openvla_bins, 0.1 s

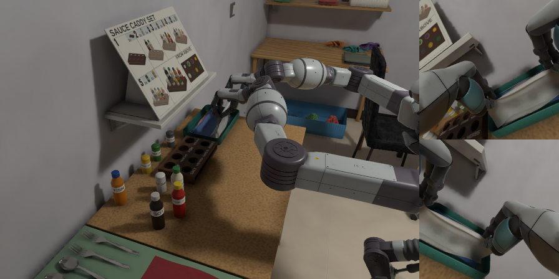R 100 -206 1528, -40 68 61, -85 -53 5, 0, tips 21 40 152, 30 55 152, 6 54 151. L 38 -117 1375, -39 69 61, 85 52 -4, 0, tips 20 -40 151, 31 -55 152, 7 -54 151. Base. Camera 768, 0 -85 -53

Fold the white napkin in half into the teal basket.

127 129 129 128 128 128 0 128 128 128 128 128 128 128 128 128 128 130 129 128 128 128 0 128 128 128 128 128 128 128 128 128 128 128 128
